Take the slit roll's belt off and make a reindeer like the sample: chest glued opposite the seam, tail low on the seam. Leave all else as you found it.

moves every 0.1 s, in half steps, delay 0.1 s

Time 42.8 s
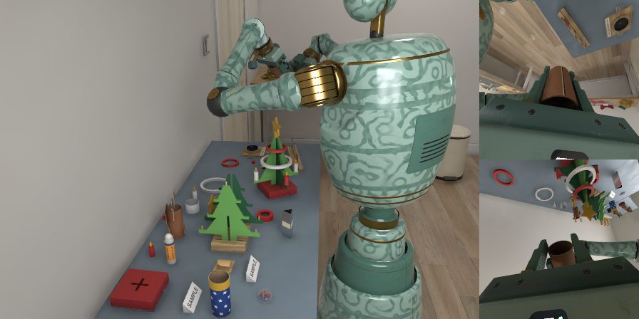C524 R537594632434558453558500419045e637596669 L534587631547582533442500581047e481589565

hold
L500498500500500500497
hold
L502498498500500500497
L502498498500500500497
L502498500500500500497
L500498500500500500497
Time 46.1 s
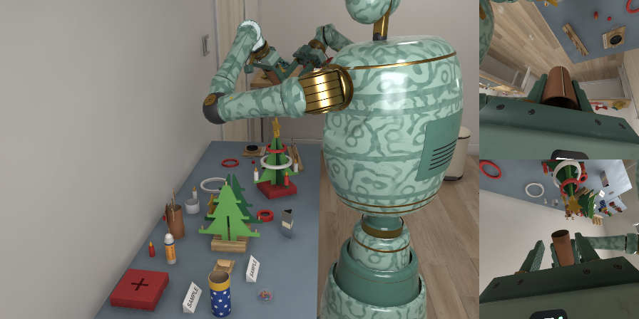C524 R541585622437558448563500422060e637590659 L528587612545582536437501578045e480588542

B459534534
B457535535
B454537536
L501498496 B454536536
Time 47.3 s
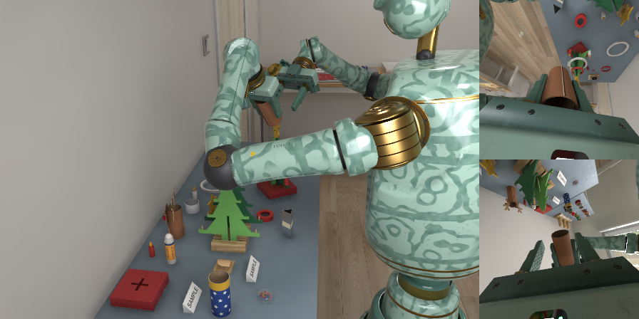C524 R526585530455558432583500445060e606590594 L516587518532582548417500555045e492588434

B482515515
B488510510
B494505505
B499507504
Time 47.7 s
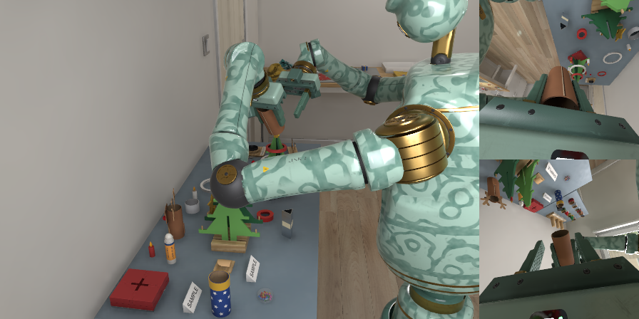C524 R526585518458558430585500448060e604590586 L517587505530582549415500552045e495588423

B502518511
B503532520
B503543527
B503547529
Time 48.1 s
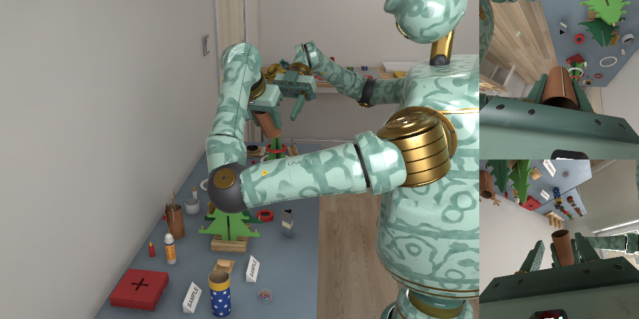C524 R521585511460558429587500450060e597590581 L512587498529582549413501549045e492588415

B502543526
B502531519
B501516510
hold
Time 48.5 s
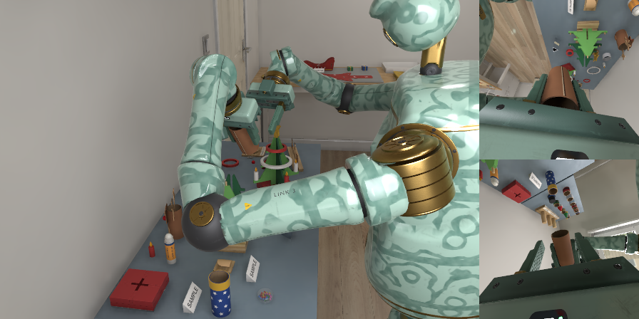C524 R506585487466558426591500458060e576590563 L498587473525581552409501542045e485588389

hold
B500501501
B500503502
B501505503
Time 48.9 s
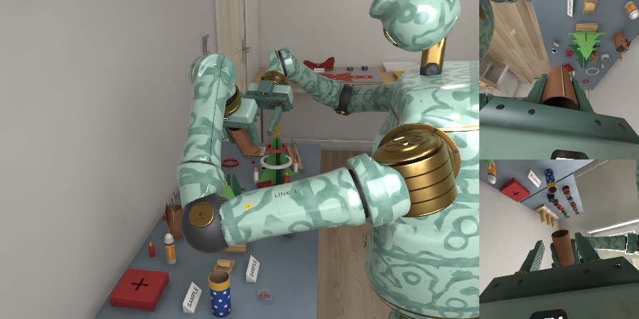C524 R506585487466558426591500458060e576590563 L498587473525582552409501542045e485588389

B501505503
B500506503
B500506504
B501507505
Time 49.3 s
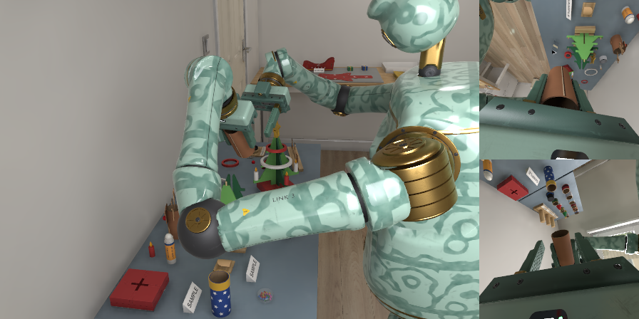C524 R504585484466558426591500459060e573590560 L497587470524582552409501541045e484588385

B501508505
B501509505
B501509505
B501510506
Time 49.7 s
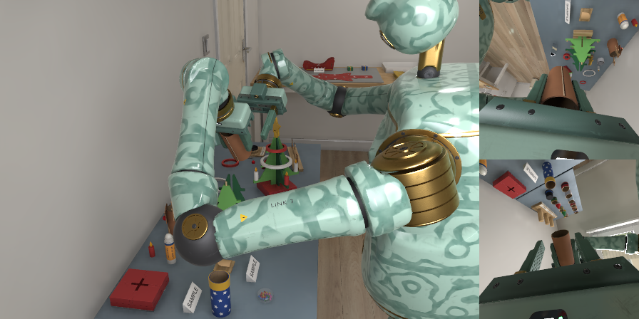C524 R501585479467558425592500460060e570590557 L494587465523582552408501540045e483588381

B500510507
B500511507
B501511507
B501511507
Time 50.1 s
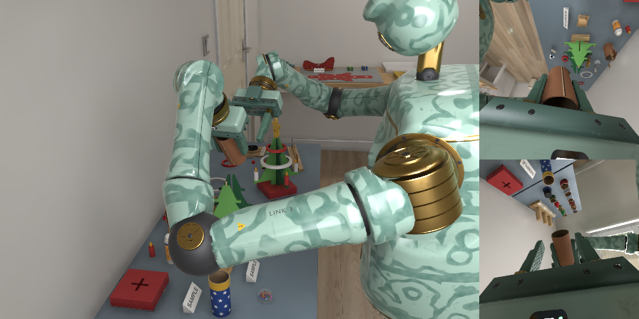C524 R499585474469558425592500462060e566590553 L492587460523582553408501538045e483588376

B501511507
B501511506
B501511506
B501511507
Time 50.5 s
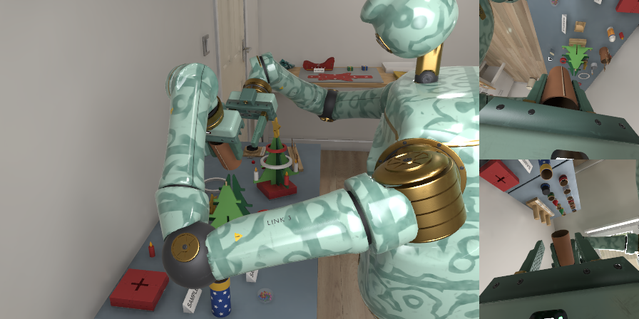C524 R496585467470558424593500464060e561590547 L489587453521582553407501536045e481588368

B501511507
B501511507
B501510506
B501509506
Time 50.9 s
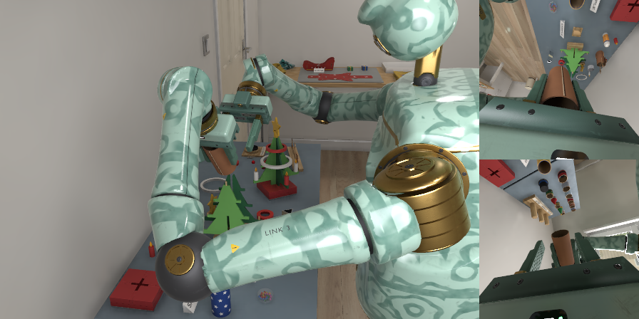C524 R493585462472558424594500465060e557590544 L486587448520582554406501535045e481588363

B500509505
B500508505
B501507505
B501507504
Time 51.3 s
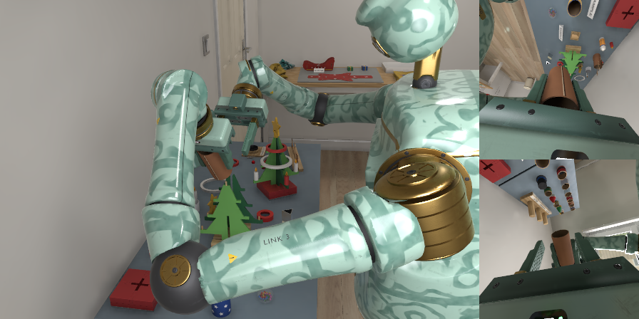C524 R491585456473558423594500467060e553590539 L484587442519582554406501533045e480588357

B500506503
B500505503
B500504503
B501504502
